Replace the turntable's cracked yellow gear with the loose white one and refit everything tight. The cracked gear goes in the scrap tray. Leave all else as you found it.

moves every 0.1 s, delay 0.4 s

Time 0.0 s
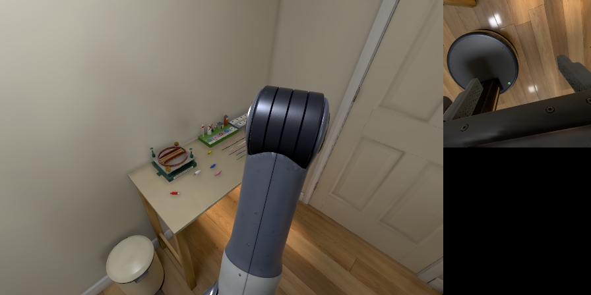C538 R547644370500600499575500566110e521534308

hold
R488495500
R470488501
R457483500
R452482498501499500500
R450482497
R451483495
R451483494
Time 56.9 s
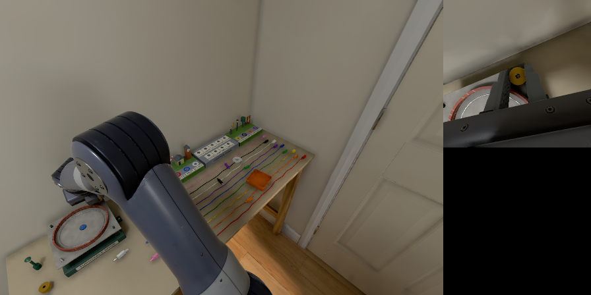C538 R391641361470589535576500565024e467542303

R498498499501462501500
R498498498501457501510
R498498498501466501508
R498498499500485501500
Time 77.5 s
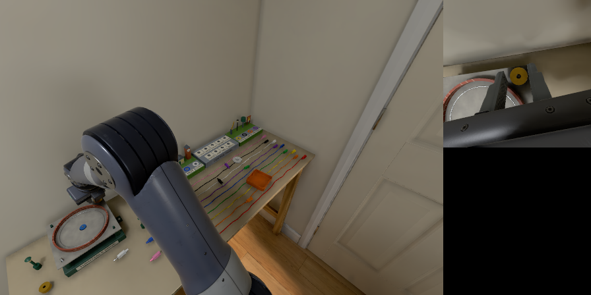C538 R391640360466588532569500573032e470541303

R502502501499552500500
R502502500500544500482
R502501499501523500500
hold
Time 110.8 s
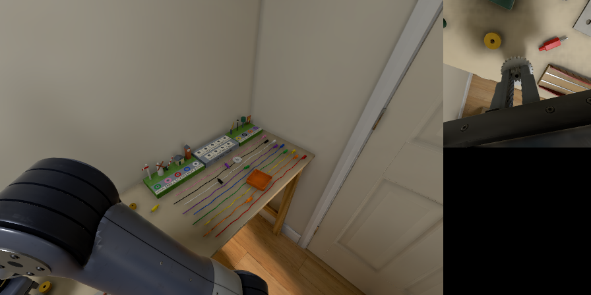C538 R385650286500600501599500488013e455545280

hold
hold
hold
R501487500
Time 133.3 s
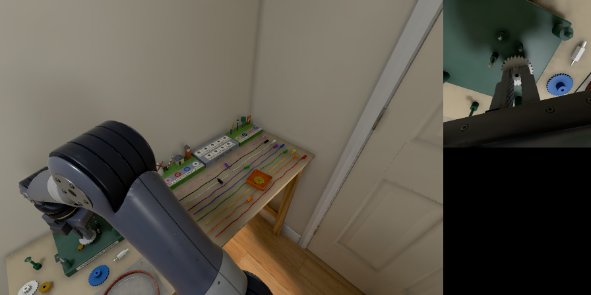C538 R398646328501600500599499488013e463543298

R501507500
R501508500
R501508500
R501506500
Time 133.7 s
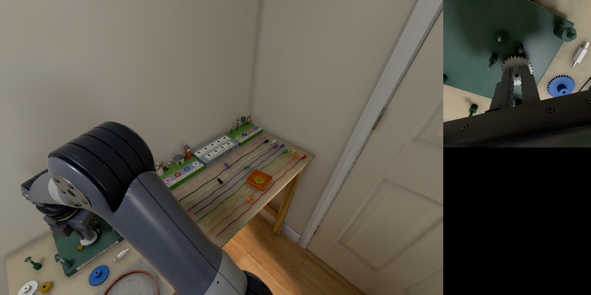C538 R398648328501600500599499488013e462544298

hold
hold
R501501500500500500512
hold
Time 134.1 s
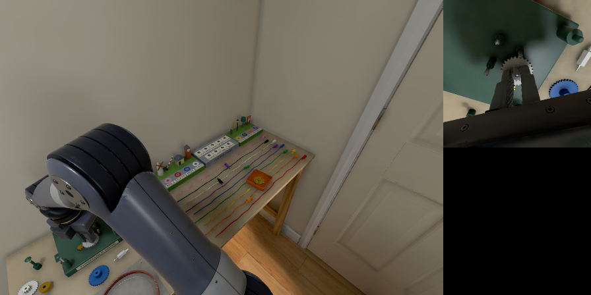C538 R398652328501600500599499488013e460545299

hold
hold
R501492500
R501479500
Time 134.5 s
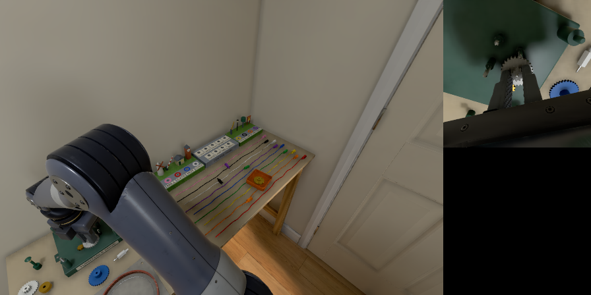C538 R398652328501600500599499488021e460545299

R496471496
R488472488
R479478477
R470485468
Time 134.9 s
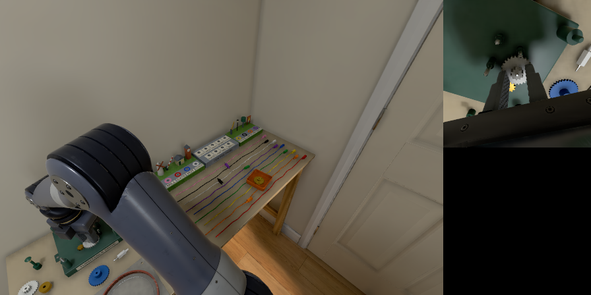C538 R398650328501600500599499488025e461545299

R464492463
R462498462
R463507463
R466516465
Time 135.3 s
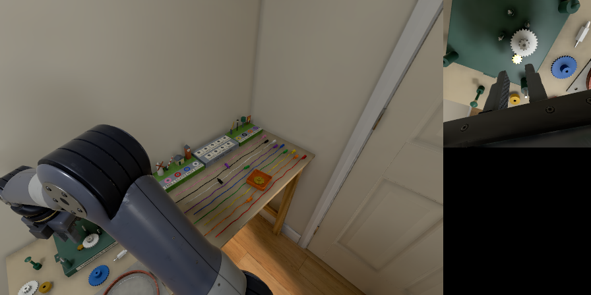C538 R390639321501600500599499488025e462543295

R473523471499500501500
R484528482
R493523492
R498511498
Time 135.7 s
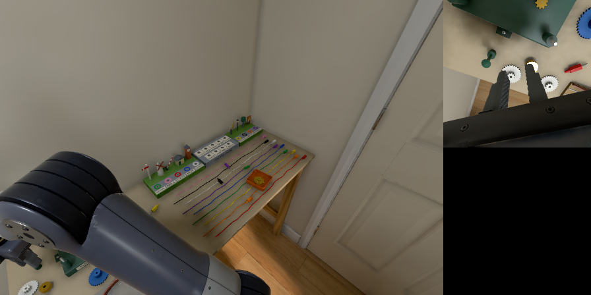C538 R373641305501600501599499488025e451549289

hold
hold
R503507500
R505516500
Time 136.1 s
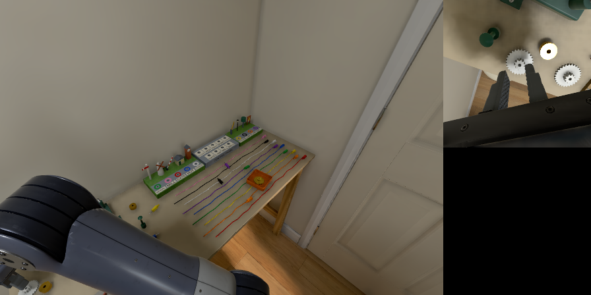C538 R367651298501600500599499488025e443557286

R504518500
R502514500
R501508500
hold
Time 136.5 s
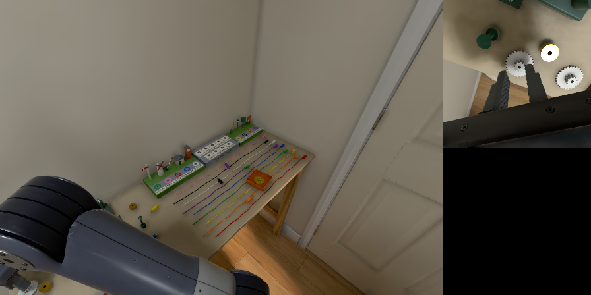C538 R367654298500600500599500488025e442557287

hold
R501498500500500500475
hold
R501499500
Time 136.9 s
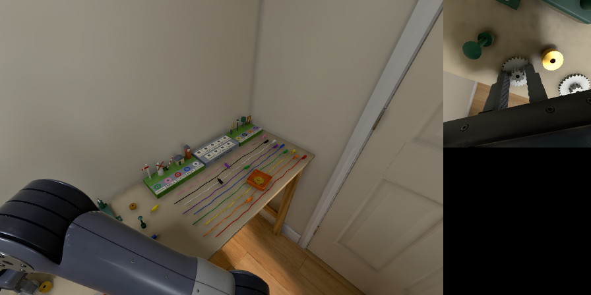C538 R368659298500600500599500488025e441559287

hold
hold
hold
hold
hold
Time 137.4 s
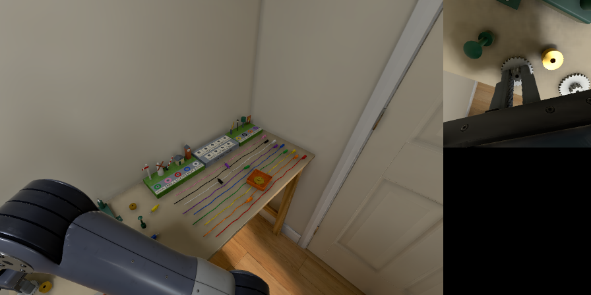C538 R368659298500600500599500488014e441559287

R502488501
R505477504
R513470513
R521469523
R526470529
R529474531
R531476533
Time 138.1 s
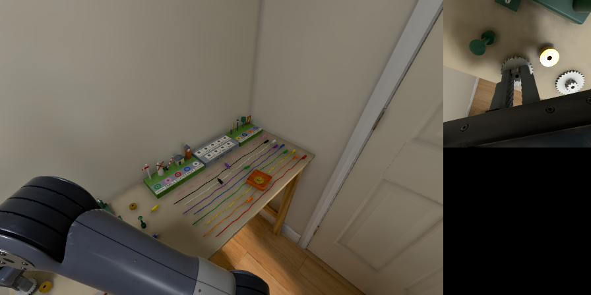C538 R368654299500600500599500488013e443557287

R532479534
R532483535501500500500
R533489536
R531501534
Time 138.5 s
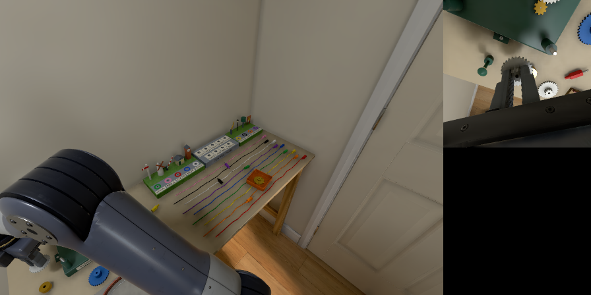C538 R379642310500600500599500488013e453548291

R528512530
R519521520
R510525510
R504517504
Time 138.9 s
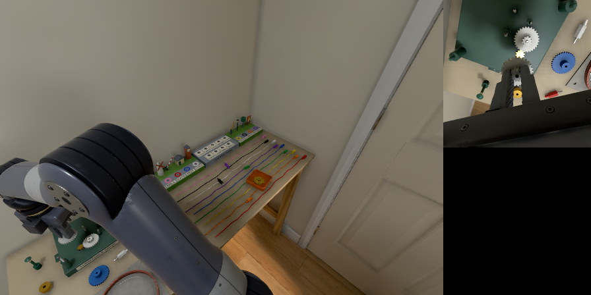C538 R393635325500600500599500488013e464542295

R501505501
hold
hold
hold
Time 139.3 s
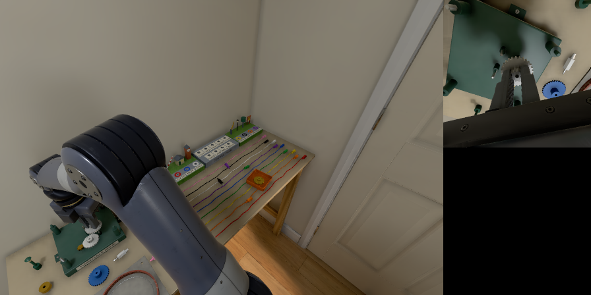C538 R401643335500600500599500488013e465542300

hold
R501502500
R502504500
R502505500
R501504500
R501505500
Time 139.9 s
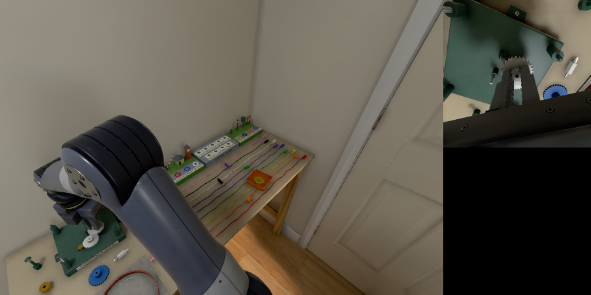C538 R401645335500600500599500488013e465542300

R501507500
R501509500
R501509500
R501505500
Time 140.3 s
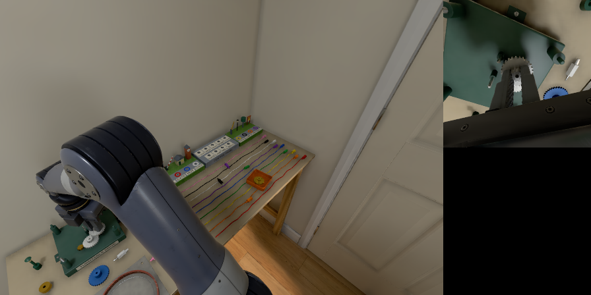C538 R402647335500600500599500488013e464543301

R501501500
hold
hold
R501500500500500500512
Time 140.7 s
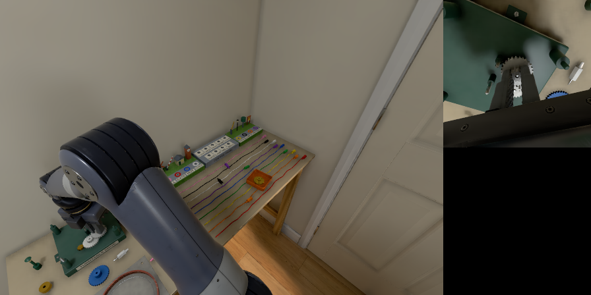C538 R402651335500600500599500488013e463544301

hold
hold
hold
R501492500
R501479500
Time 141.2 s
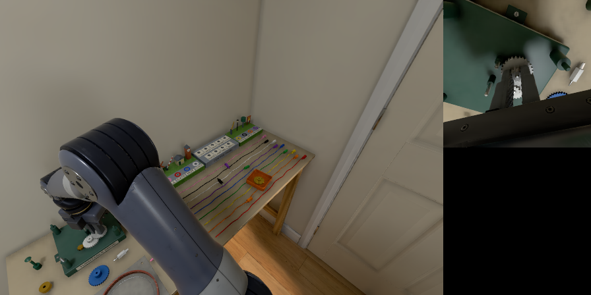C538 R402651335500600500599500488018e463544301

R500470497
R498470492
R494476480
R489485463
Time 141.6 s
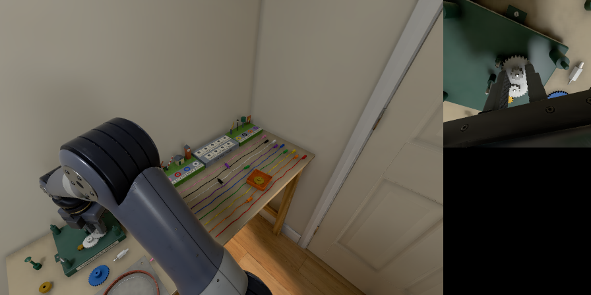C538 R402649335500600500599500488025e463544301

R485494452
R484501448
R484506448
R484510449
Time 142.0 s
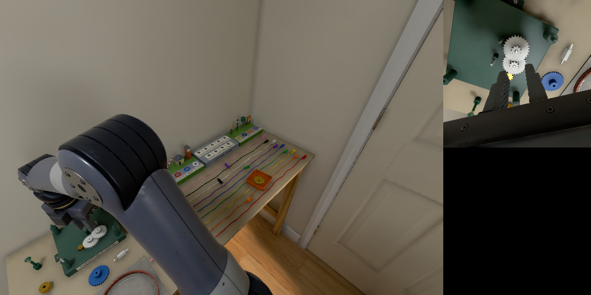C538 R399637329500600500599500488025e467540297

R484514449
R484518450
R487520458
R491523471
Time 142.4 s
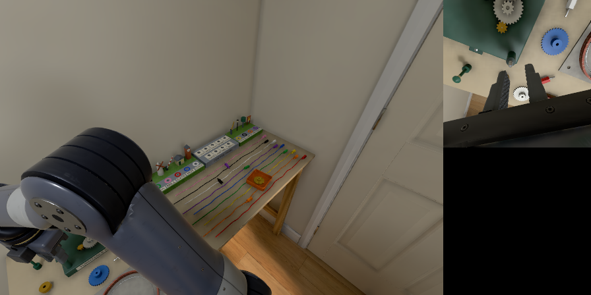C538 R392638306500600501599500488025e465540289

R495518484
R499508493
R501501499
hold
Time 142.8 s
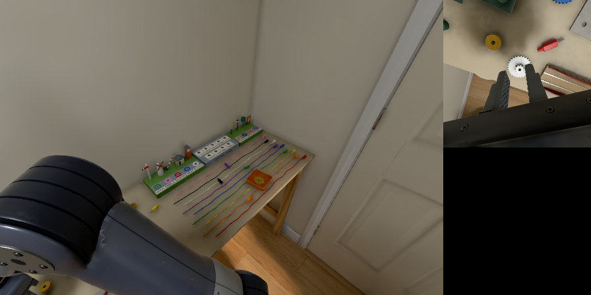C538 R385647286500600501599500488025e458544281

hold
R502506501499500500500
R503514501
R503518501
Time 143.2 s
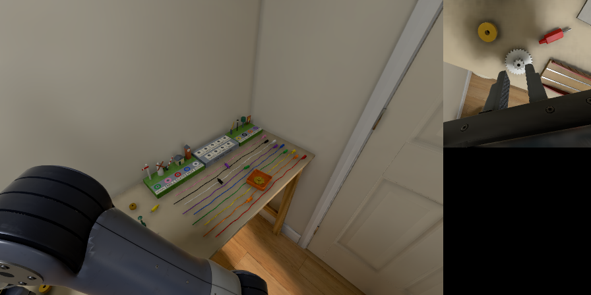C538 R384651283500600501599500488025e455546279

R502517500
R501510500
hold
hold
R501499501500500500475
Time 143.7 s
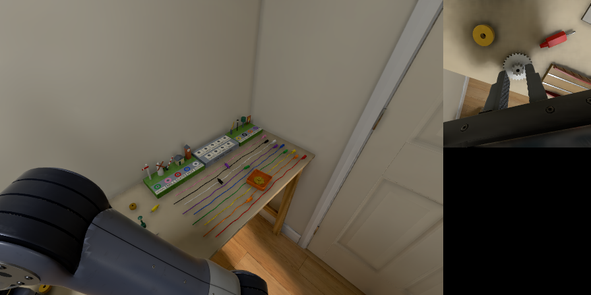C538 R385656284500600500599500488025e453547280

hold
hold
hold
hold
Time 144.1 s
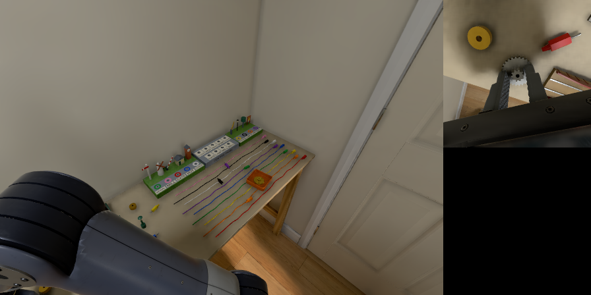C538 R385659284500600500599500488025e451548280

hold
R501487500
R501474502
R503467513
R507467526
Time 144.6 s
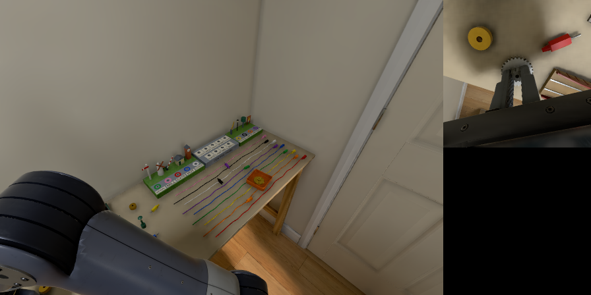C538 R385659284500600500599500488013e451548280

R508467536
R509469540
R510472544
R510475545
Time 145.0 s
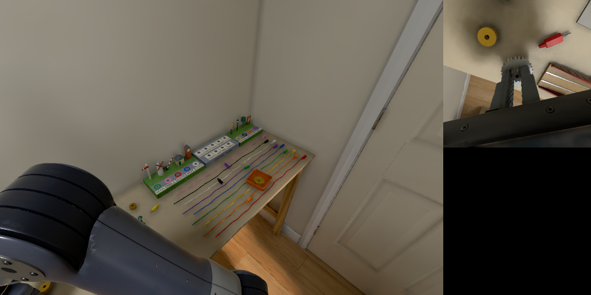C538 R385650286500600500599500488013e456545281

R510478547
R511481549
R511488550
R511496550
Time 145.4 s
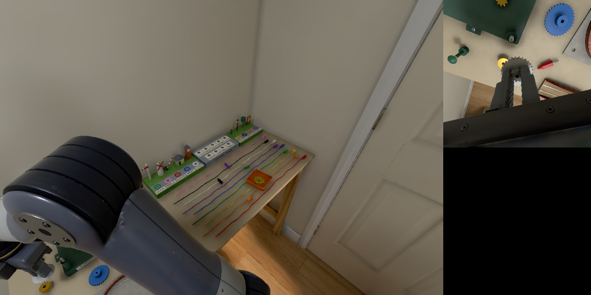C538 R389636303500600499599500488013e463541287

R510511546501500500500
R509525539
R506533524
R504533511
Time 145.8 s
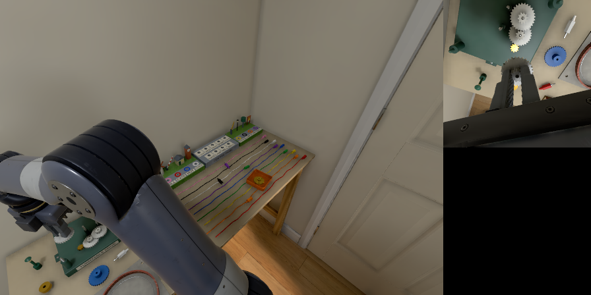C538 R393628324500600499599500488013e466540294

R502519503
R501506501
hold
hold
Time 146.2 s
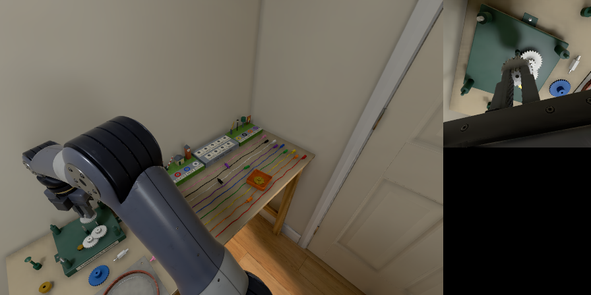C538 R397638340501600499599499488013e463544302

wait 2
R502501499
R502504500
R502505500
R501504500
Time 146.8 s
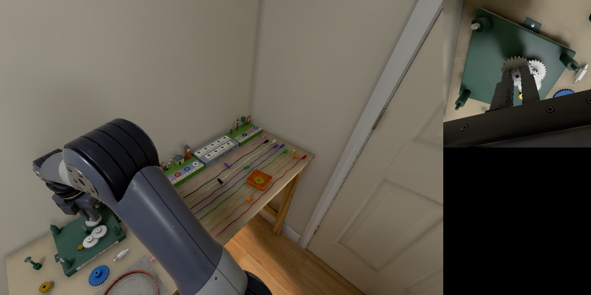C538 R397643341500600500599500488013e462546304

R501505500
R501507500
R501510500
R501509500
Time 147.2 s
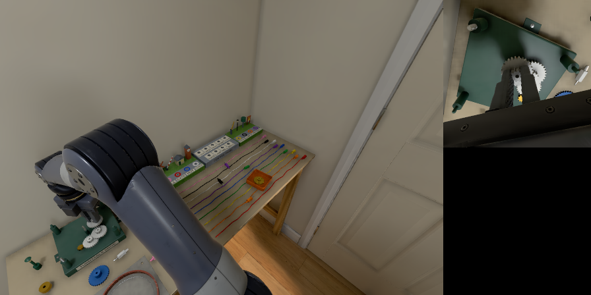C538 R397645341501600500599499488013e461546304

R501505500
hold
hold
R501500500500500501512
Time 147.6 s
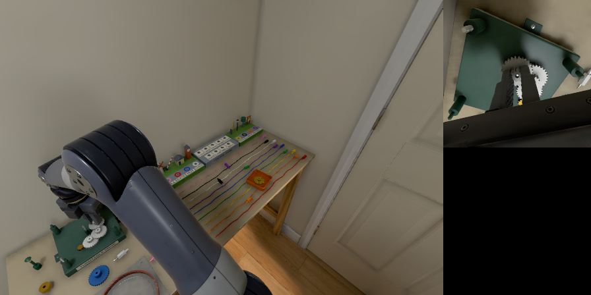C538 R397649341500600500599500488013e460547304

hold
R501500500500500500500
hold
R500493500
R501481500
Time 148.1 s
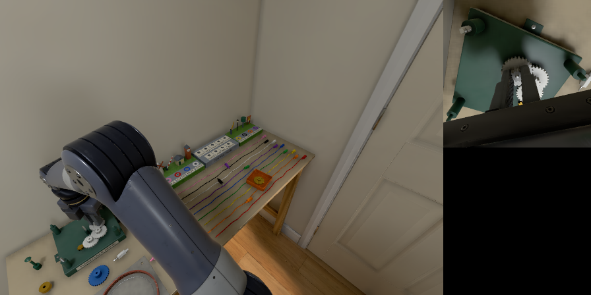C538 R397649341500600500599500488018e460547305

R502476497500500500503
R504478492500499500500
R508486482
R514497469500498500500
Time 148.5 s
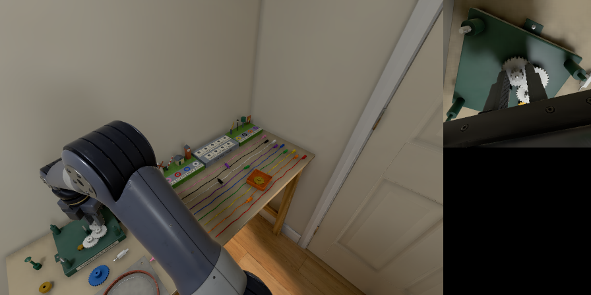C538 R397649341500600500599500488025e460547305

R518505461500497500500
R519509458500497500500
R518512458500497500500
R518514458499497500500
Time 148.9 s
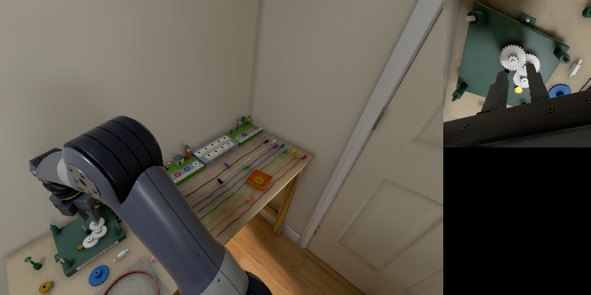C538 R399640337500600500599500489028e465543301

R517513464499498500500
R513510473500498500500
R509506482
hold
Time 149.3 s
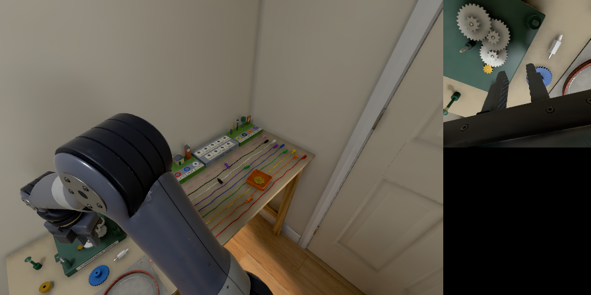C538 R406644319500600501600500494028e471537292

R501500499499500500500
hold
hold
hold
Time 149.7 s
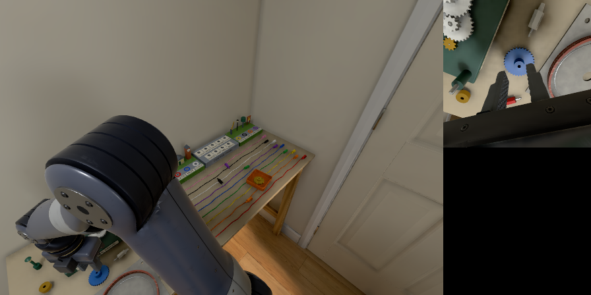C538 R412649307500600501600500497028e473535288

R501509501
R501518501
R501521500
R501518500
